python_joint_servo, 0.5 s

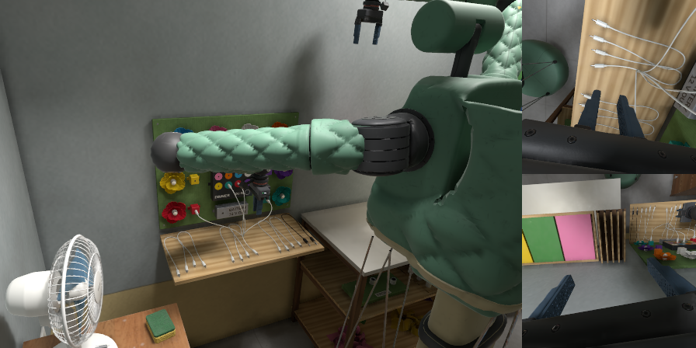R joints -19 135 40 101 -46 93 -144, 659 -338 883, 0 0 -100, 0 100 0, 110. L joints 79 44 -106 111 72 -73 -29, 671 166 197, 1 3 -100, 98 -18 0, 26. Torso joints 902. Base. Camera -402 910 906, 76 -53 -38, -56 -83 5
right.servo_j([-0.325, 2.363, 0.701, 1.759, -0.801, 1.621, -2.519])
right.gripper.move(0.110)
left.servo_j([1.375, 0.767, -1.848, 1.940, 1.250, -1.271, -0.501])
left.gripper.move(0.026)
torso.move(0.902)
base.move(0.000, 0.000, 0.000)

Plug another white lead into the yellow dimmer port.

right.servo_j([-0.325, 2.363, 0.701, 1.758, -0.801, 1.622, -2.519])
left.servo_j([1.263, 0.759, -1.802, 1.899, 1.208, -1.301, 0.216])
